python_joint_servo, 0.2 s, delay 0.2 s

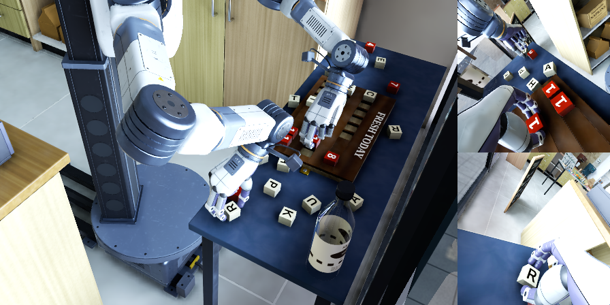R joints 94 79 -127 124 -101 99 12, 273 -429 782, 0 0 -100, -81 -59 0, 38, tips 15 20 124, 24 73 125, 6 73 125, -10 41 66, -21 39 60. L joints 72 -9 -88 52 109 -67 -72, 481 -201 794, 0 -2 -100, 56 83 -2, 26, tips 15 -25 124, 24 -67 125, 6 -66 124, -11 -43 56, -22 -42 51. Torso joints 636. Base. Camera 256 -1086 1588, 1 72 -69, 100 1 3
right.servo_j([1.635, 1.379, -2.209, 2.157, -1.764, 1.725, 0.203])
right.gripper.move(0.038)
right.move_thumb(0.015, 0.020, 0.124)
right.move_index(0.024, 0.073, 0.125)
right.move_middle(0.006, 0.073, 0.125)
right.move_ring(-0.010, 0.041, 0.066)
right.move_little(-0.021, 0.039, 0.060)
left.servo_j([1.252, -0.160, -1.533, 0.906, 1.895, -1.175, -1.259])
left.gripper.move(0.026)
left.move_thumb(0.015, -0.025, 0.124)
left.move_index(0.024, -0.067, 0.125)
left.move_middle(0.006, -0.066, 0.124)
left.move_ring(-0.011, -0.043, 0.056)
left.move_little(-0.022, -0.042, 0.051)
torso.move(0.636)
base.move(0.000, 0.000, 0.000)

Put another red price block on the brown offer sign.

right.gripper.move(0.032)
right.move_thumb(0.015, 0.024, 0.124)
right.move_index(0.024, 0.069, 0.125)
right.move_middle(0.006, 0.068, 0.125)
right.move_ring(-0.010, 0.041, 0.065)
left.servo_j([1.251, -0.159, -1.532, 0.905, 1.895, -1.174, -1.260])
left.gripper.move(0.010)
left.move_thumb(0.017, -0.034, 0.122)
left.move_index(0.023, -0.061, 0.124)
left.move_middle(0.006, -0.063, 0.123)
left.move_ring(-0.011, -0.043, 0.055)
left.move_little(-0.021, -0.041, 0.052)
